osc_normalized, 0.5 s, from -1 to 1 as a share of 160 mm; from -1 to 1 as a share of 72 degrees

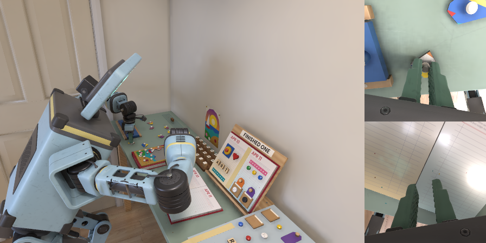R 438 -236 82, 1 0 -100, 51 -86 0, 21. L 368 289 20, 0 0 -100, -35 -94 0, 11. Base. Camera 63 -1037 769, 39 82 -42, 90 -43 1

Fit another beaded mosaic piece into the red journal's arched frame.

[0.000, 0.000, 0.000, 0.000, 0.000, 0.000, 0.62, 0.007, -0.014, 0.189, 0.000, 0.000, 0.025, 0.86, 0.000, 0.000, 0.000]
